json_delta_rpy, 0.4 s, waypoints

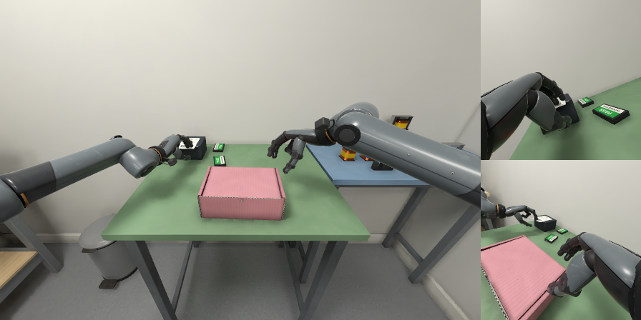R 607 -115 142, -5 46 -89, 92 36 14, 62, tips 17 8 123, 27 86 125, 6 86 125, -13 41 66. L 782 218 84, 62 -38 -68, -75 -3 -66, 35, tips 16 -21 123, 26 -72 124, 6 -72 125, -13 -40 67. Base. Head 0 30. Camera 141 1 411, 87 1 -50, 1 -100 0

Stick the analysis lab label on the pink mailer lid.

{"right": {"position": {"x": 4.1, "y": -6.2, "z": 1.0}, "rotation": {"roll": 0.8, "pitch": 0.1, "yaw": 1.0}, "grip": 0.65, "thumb": {"thumb_x": 0.1, "thumb_y": -0.2, "thumb_z": 0.0}, "index": {"index_x": -0.2, "index_y": 0.2, "index_z": 0.0}, "middle": {"middle_x": 0.0, "middle_y": 0.2, "middle_z": 0.0}, "ring": {"ring_x": 0.1, "ring_y": 0.1, "ring_z": 0.0}}, "left": {"position": {"x": 11.3, "y": 28.1, "z": -0.4}, "rotation": {"roll": 3.0, "pitch": -2.9, "yaw": -1.5}, "grip": 0.35, "thumb": {"thumb_x": 0.1, "thumb_y": -0.1, "thumb_z": 0.0}, "index": {"index_x": 0.2, "index_y": 0.3, "index_z": 0.3}, "middle": {"middle_x": 0.0, "middle_y": 0.8, "middle_z": 0.2}, "ring": {"ring_x": 0.0, "ring_y": 0.0, "ring_z": 0.1}}}
